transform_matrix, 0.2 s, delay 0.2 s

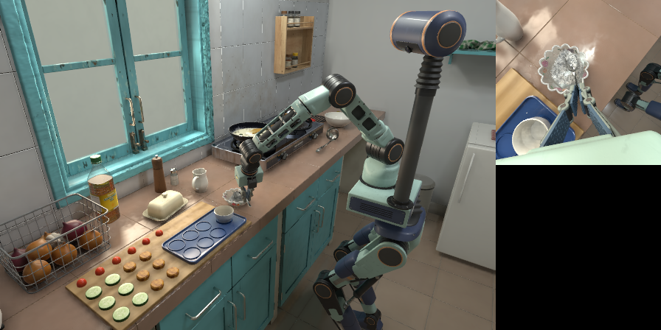R 466 324 65, 29 -32 -90, -60 -79 9, 6. Base. Camera -195 1278 750, 51 -75 -42, -83 -57 0
matrix: 0.742 -0.604 0.291 0.466 -0.520 -0.792 -0.321 0.324 0.424 0.086 -0.901 0.065; gripper: 0.006
base: 0.000 0.000 0.000

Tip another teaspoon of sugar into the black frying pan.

matrix: 0.737 -0.611 0.289 0.472 -0.526 -0.787 -0.323 0.311 0.425 0.086 -0.901 0.084; gripper: 0.000
